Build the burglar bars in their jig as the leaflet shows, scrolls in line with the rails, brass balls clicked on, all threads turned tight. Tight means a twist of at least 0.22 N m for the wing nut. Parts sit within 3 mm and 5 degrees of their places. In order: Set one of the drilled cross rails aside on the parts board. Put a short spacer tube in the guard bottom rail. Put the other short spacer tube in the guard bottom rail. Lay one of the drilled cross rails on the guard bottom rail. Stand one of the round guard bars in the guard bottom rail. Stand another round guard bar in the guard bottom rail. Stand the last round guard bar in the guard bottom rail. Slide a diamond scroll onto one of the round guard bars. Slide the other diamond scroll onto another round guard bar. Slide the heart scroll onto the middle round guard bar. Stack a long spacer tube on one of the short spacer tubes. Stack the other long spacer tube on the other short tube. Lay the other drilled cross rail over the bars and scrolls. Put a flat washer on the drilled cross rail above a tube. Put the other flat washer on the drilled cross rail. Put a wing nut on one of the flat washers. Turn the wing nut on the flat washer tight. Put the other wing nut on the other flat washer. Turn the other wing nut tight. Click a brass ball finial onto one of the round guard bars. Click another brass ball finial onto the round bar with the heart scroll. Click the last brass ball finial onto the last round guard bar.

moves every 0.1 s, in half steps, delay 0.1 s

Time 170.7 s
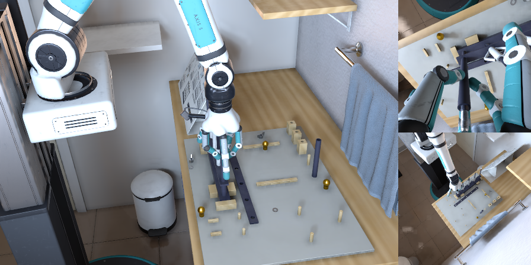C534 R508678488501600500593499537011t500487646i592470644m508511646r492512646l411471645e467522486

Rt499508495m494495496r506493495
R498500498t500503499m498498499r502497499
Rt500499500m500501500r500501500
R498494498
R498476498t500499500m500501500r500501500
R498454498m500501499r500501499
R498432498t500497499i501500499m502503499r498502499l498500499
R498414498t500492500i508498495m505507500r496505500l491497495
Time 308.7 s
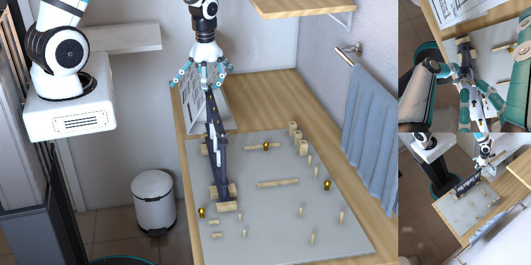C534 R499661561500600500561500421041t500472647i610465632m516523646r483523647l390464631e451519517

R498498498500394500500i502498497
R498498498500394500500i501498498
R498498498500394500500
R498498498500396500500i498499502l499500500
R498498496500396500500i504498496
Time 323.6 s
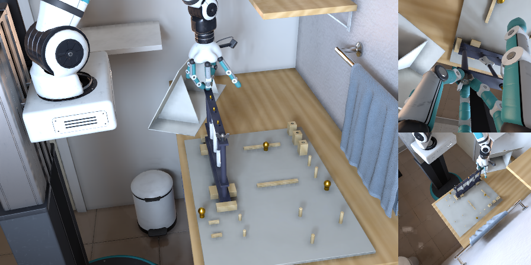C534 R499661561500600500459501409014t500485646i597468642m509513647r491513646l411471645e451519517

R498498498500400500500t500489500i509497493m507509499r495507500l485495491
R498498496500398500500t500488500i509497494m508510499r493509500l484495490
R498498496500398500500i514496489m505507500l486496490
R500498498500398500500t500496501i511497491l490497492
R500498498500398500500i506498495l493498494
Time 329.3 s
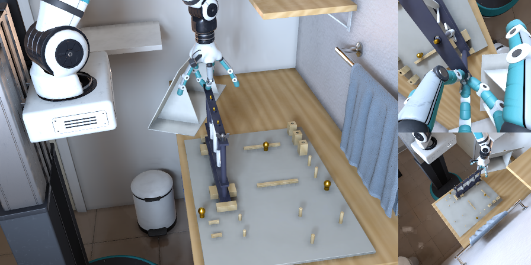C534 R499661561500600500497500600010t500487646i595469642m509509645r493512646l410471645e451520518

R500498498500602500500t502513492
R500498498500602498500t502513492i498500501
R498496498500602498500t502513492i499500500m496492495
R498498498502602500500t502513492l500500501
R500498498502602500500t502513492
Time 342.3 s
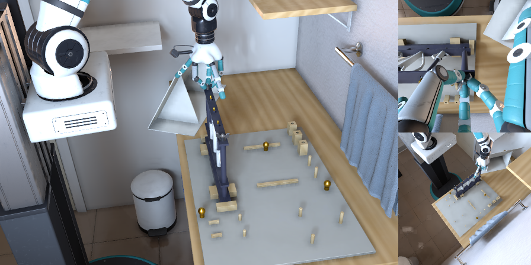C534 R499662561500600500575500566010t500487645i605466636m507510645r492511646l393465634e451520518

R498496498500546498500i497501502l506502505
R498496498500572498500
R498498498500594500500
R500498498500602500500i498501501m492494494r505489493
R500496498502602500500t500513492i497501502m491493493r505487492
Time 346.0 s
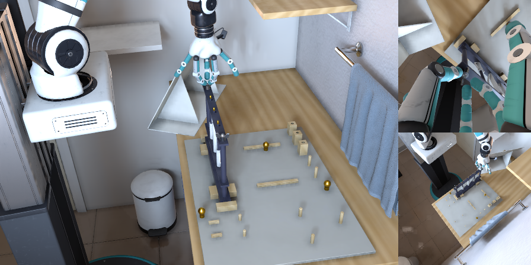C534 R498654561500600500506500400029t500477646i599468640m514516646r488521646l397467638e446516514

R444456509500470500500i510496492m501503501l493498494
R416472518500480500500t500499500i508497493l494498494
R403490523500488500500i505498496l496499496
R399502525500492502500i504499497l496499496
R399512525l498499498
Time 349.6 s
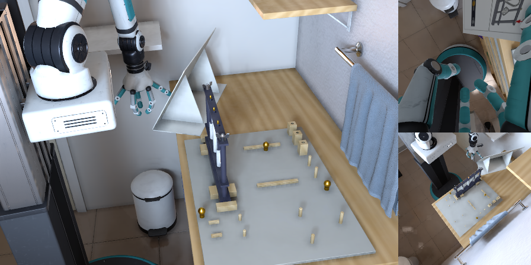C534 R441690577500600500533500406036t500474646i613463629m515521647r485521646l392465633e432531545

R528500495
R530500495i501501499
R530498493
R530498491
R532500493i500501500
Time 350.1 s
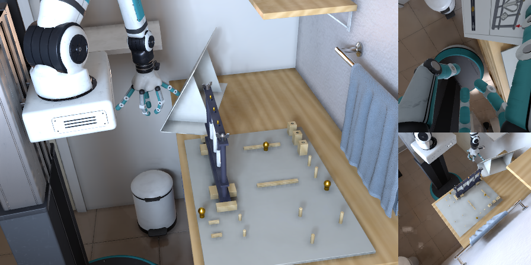C534 R449690576500600500533500406036t500474646i612463629m515521647r485521646l392465633e437531543

R534500493i499501501
R534498493i501500500
R532498493
R530500493i501500500
R528500493
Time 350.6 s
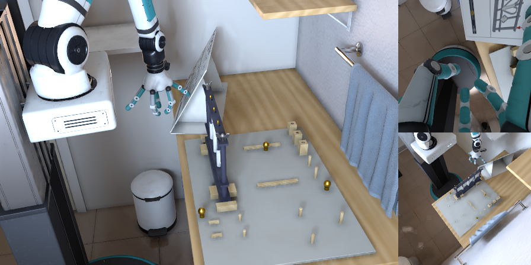C534 R458690575500600500533500406036t500474646i613463629m515521647r485521646l392465633e443532541

R528498495
R526498495i501500499
R526498495i501500499
R524498493i503500497
R522500493
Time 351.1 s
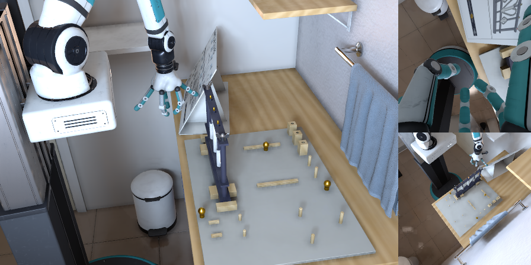C534 R466690574501600500533500406036t500474646i612463630m515521647r485521646l392465633e447533540

R520500495
R520498495
R518498496
R510498496
hold
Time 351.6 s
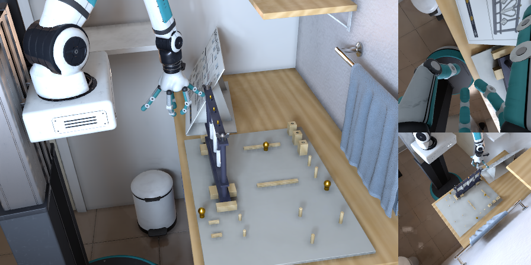C534 R471690573500600500533500406036t500474646i612463630m515521647r485521646l392465633e449533539

R500498498i504500496
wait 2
Ri504499495
R494496498t500499500i503499497m501501500r499500500
R478488495i502498498
R462476491
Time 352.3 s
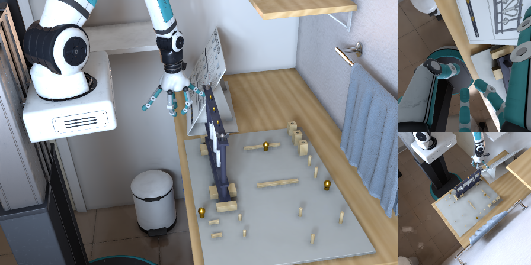C534 R470689572500600500532500405037t500474646i613464630m516521647r484521646l392465633e448532539

R472462483500498500500i500499499
R493450472500496500500
R519436461500494500500
R541426453500490500500
R553424453500488500500
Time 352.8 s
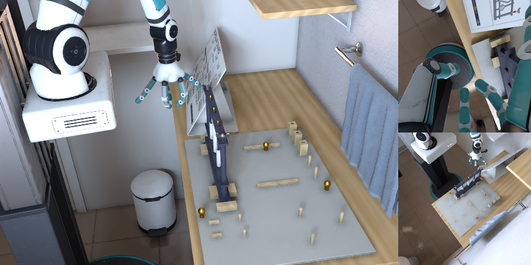C534 R471674564501600500537500407038t500473646i612463629m516522647r484521646l392465633e444521526

R557426453500490500500
R563428456500490500500
R567432458498490500500
R573436460498488500500
R577440462498488500500
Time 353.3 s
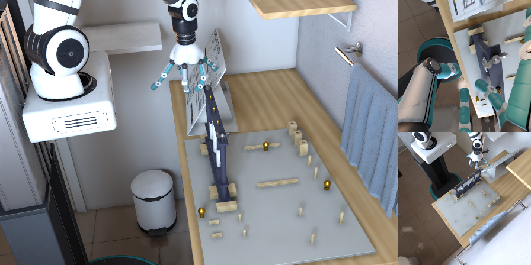C534 R489655553500600501547501412038t500473646i613463629m516522647r484521646l392465633e442513509

R581446464500490500500
R587452468500490500500
R593462474498490498500
R598478479498490498500
R598498487500490500500
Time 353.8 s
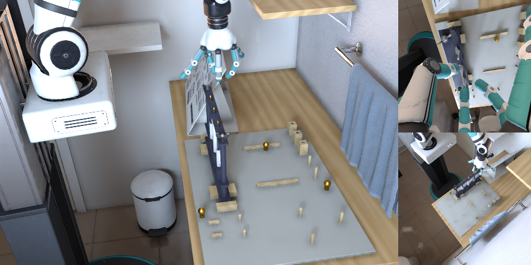C534 R514644545500600500556500417038t500473646i613463629m516522647r484521646l392465633e449514505

R596518494500492500500
R588542500500494498500
R576562506500494498500
R562578508
R548588511
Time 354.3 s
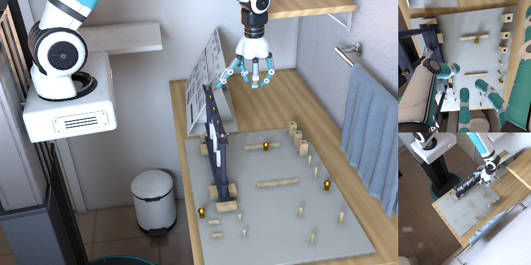C534 R538657546499600500561500420038t500473646i613463629m516522647r484521646l392465633e468528511

R536594511
R528596511
R520598509
R514600508
R510602506
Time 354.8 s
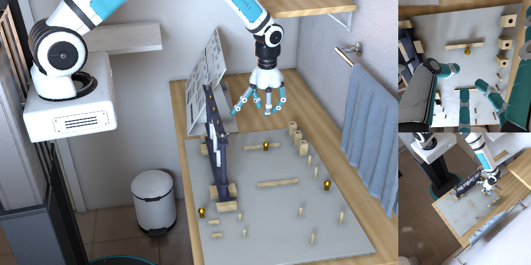C534 R546685549499600500561500420038t500473646i613463629m516522647r484521646l392465633e482548518

R506600504
R504592502
R502578500
R498546498
hold
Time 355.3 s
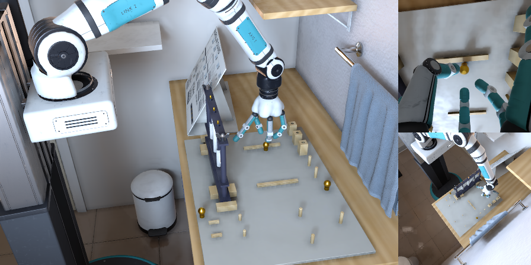C534 R547708550500600500561500420038t500473646i613463629m516522647r484521646l392465633e489566521

hold
hold
R500498500
R500498500500502500500
hold
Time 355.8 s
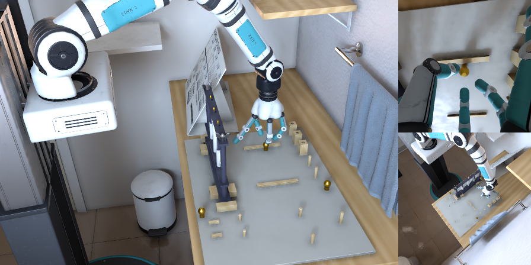C534 R547708550500600500560500420038t500473646i613463629m516522647r484521646l392465633e489566521

hold
R498514496t500501500m499499500r501499500
R498532496t500505500m497496500r503497500
R498534496t500508500m495493500r505494500
R498526498t500506500m497496500
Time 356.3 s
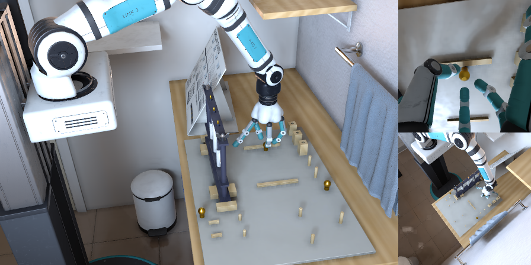C534 R547713550500600500560500420031t500477647i613463629m514519647r486519646l392465633e490570522

R498514498t500509496i499501501m494493496r505493497l497499497
Rt500501500i500500501m499499500r500499500l496498496
Rt500503501m498497501r501498501
Rt500505498i499500501m497496498r503496498l496499496
Rt500521487i495502505m488484489r512484489l499500499
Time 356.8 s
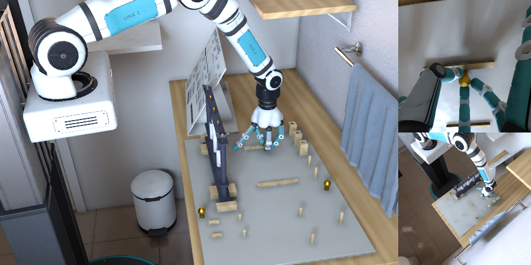C534 R547715550500600500560500420019t500483646i613463629m511515647r489515647l391464633e491572522

Rt500530477i494502505m483477480r517477480l503501502
Rt500524483i494502505m486481485r514480485l505502504
Rt500522484i494502505m487482486r513482486l505502504
Rt500521486i494502505m487483487r513482487l503501502
Rt500520486i494502505m488484487r513483487l501500501
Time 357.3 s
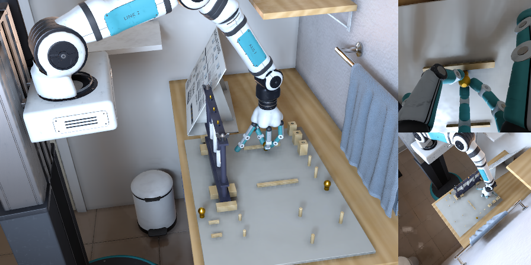C534 R547715550500600500560500420015t500486644i605466636m510513645r490513645l400468640e491572522

Ri494502504
R500496498t500520487m488484488
hold
R498496498i496501502l499500499
Rt500519487i495502503r512483488
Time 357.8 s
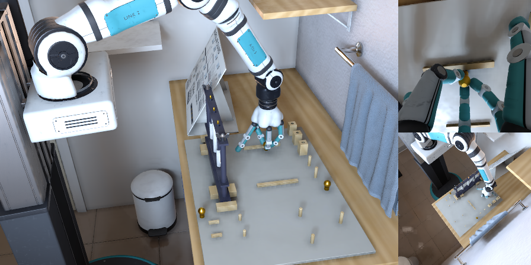C534 R547715550500600500560500420016t500486645i598468641m510513645r490513645l401468641e491572522

hold
R498482498i495502503m488485489r512484488
R498456498
R498430496
R496410496
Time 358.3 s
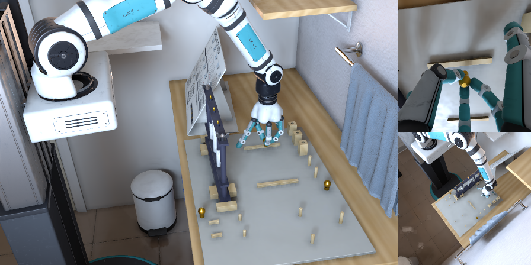C534 R547707550500600500560500420016t500485645i592470644m510513645r490513645l404469643e489564521

R492400494t500518488i499500500
R488398492
R486398488i499500500m489486489
R482398486i498501501
R476402485
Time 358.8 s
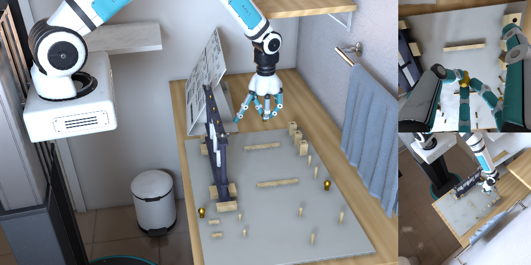C534 R543679548500600500560500420016t500485645i590471645m510513645r490513645l404469643e479543516

R468404483
R459408479
R449414477
R437424478
R423436478
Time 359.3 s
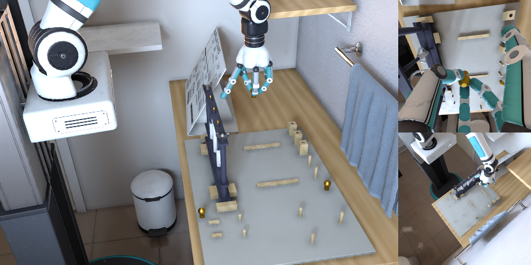C534 R531655543500600500560500420016t500485645i589471645m510513645r490513645l404469643e463523508

R413454480
R406472486
R402490493
R402506501
R414516506
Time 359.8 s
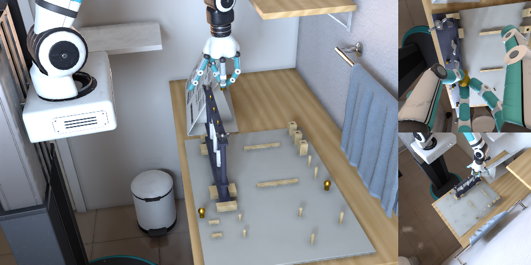C534 R505649541501600500560500420014t500486644i589471645m509511644r490513645l404469643e445512503

R434520508m488488491r513483487
R460516505
R484506502
hold
hold
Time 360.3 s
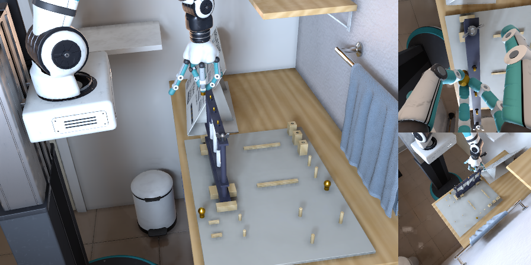C534 R496653542500600500560500420014t500486644i589471645m509511645r490513645l404469643e443511504

hold
Rt500517490m489490491r513484488
hold
hold
R510498498t500515490m489491492r513485488
R520498499m490492492
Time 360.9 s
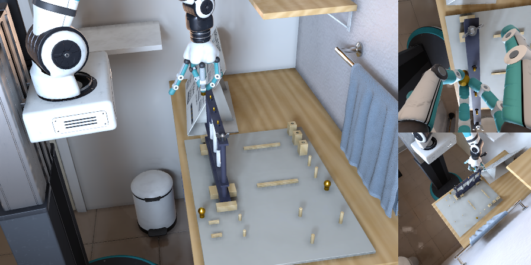C534 R496653542500600500560500420014t500486645i589471645m509511645r490513646l404469643e443512505

R522498499502500502500t500513491m490492493r512486489
R520500499t500513492m490493493
R512504500
R504506500
R500512498t500514491m490492493r513486488
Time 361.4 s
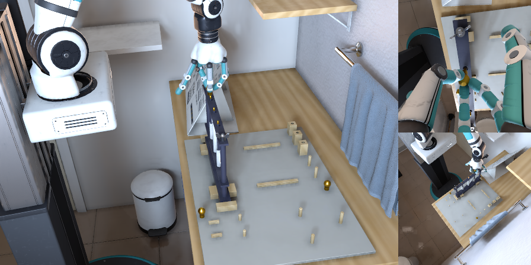C534 R501654543499600501560501420014t500486645i589471645m509512645r490513646l404469643e447513506

R498514496
hold
hold
R498498498
hold
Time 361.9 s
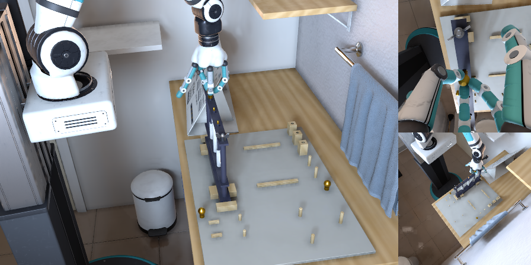C534 R501656543499600501560501420014t500486645i589471645m509512645r490513645l404469643e448514506

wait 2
Rt500507496m494496497r507492495l498499499
R500500498t500499500m500499500r500499500l499500500
Rm500501500r500501500
Rm500501500r500501500
R498498496t500500499m500501499r500501499
Rt500499499i502499499m501502499r500501499l498499499
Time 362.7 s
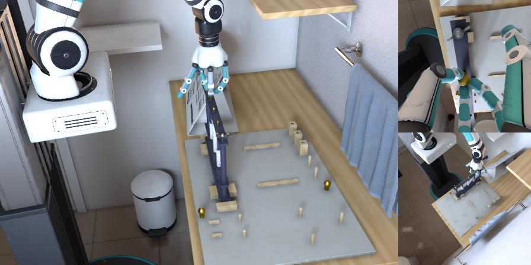C534 R501656543499600501560501420018t500484645i589471645m510513645r488515646l405470643e448514507

Rt500494500i504499498m503505500r497504499l496498497
R498494498t500492501i513496492m504506501r497505500l493498495
R498488498t500493502i515495491l489496492
R498482498i515495490m502504501r499503501
R498476496500500498500i513496490m501502501l491497493
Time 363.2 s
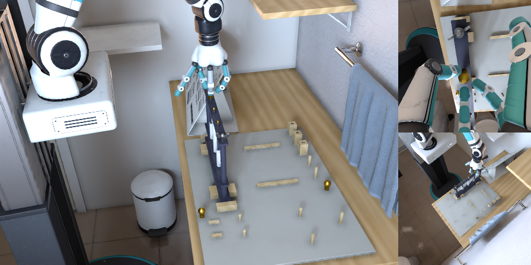C534 R501654543499600501560501420032t500476646i603467637m514519646r486519646l395466637e447513506

R496474496i509497493r500501501l494498495
R496482498i506498495l495499496
R498492498l496499496
Ri501499499l497499497
Rl497499497
Rt500501500m499499500r501498500
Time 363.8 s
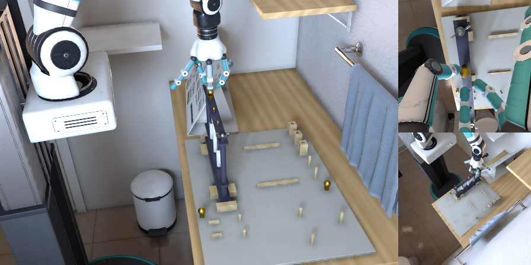C534 R501651543500600501560501420033t500475646i613463629m514520647r486520647l390464632e444512504

Rt500505500m497496500r503496500l497499497
R500500498r503496500
Rt500505500m497496500r503496500
R498500498t500505500m497496500r503495500
R498500496t500505500m497496500r503495500
R498502496t500505500m497496500r503495500
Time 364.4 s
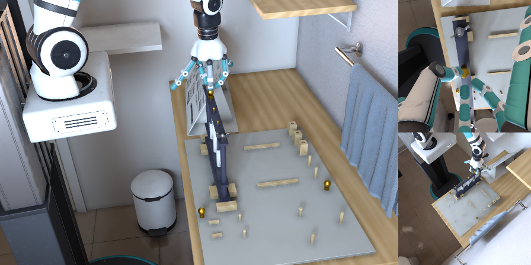C534 R501651543500600501560501420020t500482647i613463629m511515647r489515647l390464631e445512504

Rt500505500m497495500r504495500
R498500498t500505500m497495500r504495500
R498500498t500505500m497495499r504495499
R498502498t500505500m496495499r504495499
R498504498t500505500m496495500r505494502
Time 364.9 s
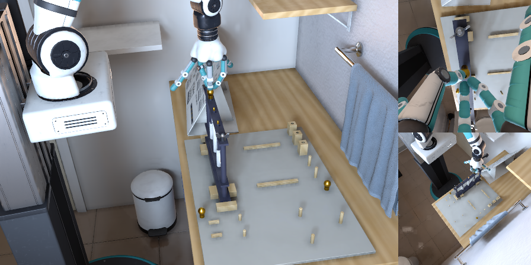C534 R501652543500600501560501420006t500490647i613463629m507509647r493508647l390464631e445512505

R498504498t500505500m495495501r505495502
R500506498t500502500m495495502r505495500
R500508498t500505496i499501501m495495495r507493493l499499499
R498512498t500505496i498501502l500500499
R498516498i498501502l500500499
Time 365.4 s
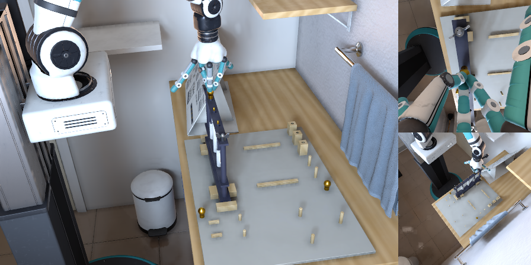C534 R501653543500600501560501420000t500493647i612464630m506505649r494505650l390464631e446513505

R498518498498500500500i498501502l501500500
R498520498l502501502
R496520496500500500500i499500501r507493495l501500501
R496520496
Rl502501502
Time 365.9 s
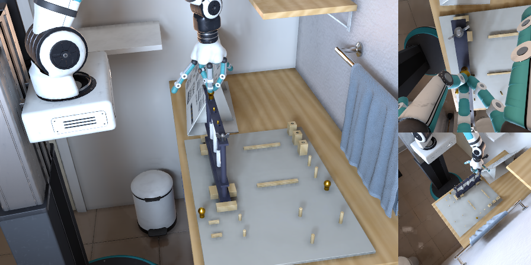C534 R501654543501600500560500420001t500495645i610464632m507508648r493507649l391465632e446513506

R496518496
R496508496
R496496496
R498486498
R500478498
R498482498
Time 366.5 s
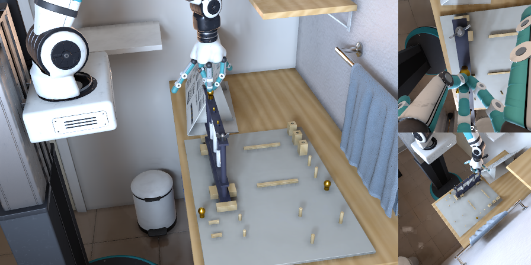C534 R501652543500600500560500420000t500495645i610464632m507506647r494506649l393465634e445512504

Rt500504498m494495496r507493495
Rt500505497i499500501r507492495l501500501
Rt500506496m493494495r508492494
R500496496500498500500r508492494
R498488490500490500500t500499499i500500499m497499497r504498496l499500499
R495480478500478500500t500487501i502500498m504509499r494510500l496499496
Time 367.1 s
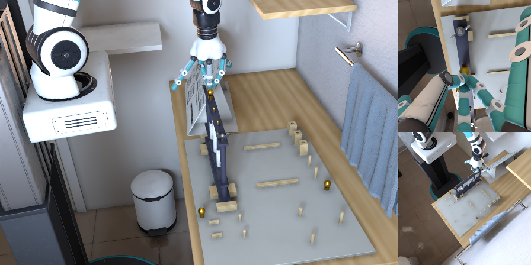C534 R501650542500600500561500421000t500495645i609464633m507506647r494505649l394465635e443511504

R493480446500470500500t500480502i504499496m509516500r490517500l494498494
R488486416500466500500t500480502i503499498r490516499l494498495
R485494398500470500500r493511499
R485502392500476500500i504499496
R485508390500482500500
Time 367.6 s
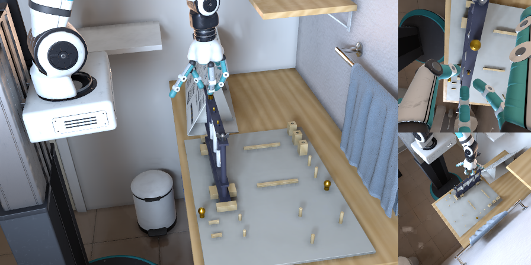C534 R499647523500600501580500440035t500474647i610464632m515520646r485521647l387463629e437507493

R485510390498486500500
R485514390498488500500
R485516390498490500500
R485520390498492500500
R485524390498494500500
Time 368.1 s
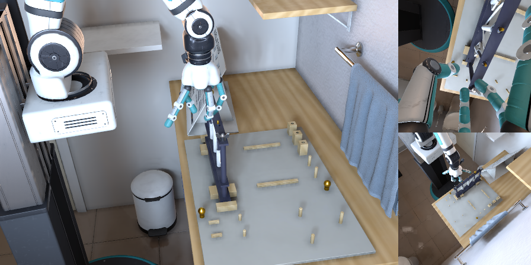C534 R495651493500600501587500451038t500473647i613464629m516521647r484522647l387463629e434506485

R485530392
R485536396
R486550408
R488568426498502500500
R493586462498504500500
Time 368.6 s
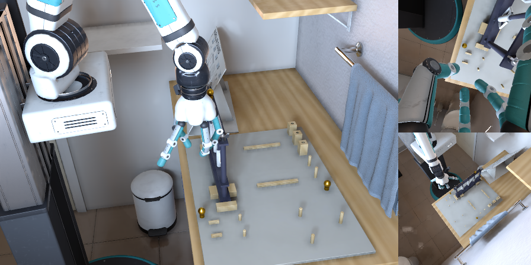C534 R491662466500600501588500453038t500473647i613464629m516521647r484522647l387463629e446510475

R498598498
R503602524
R503602534498496498500
R501602532500490498500
R501600526500488498500
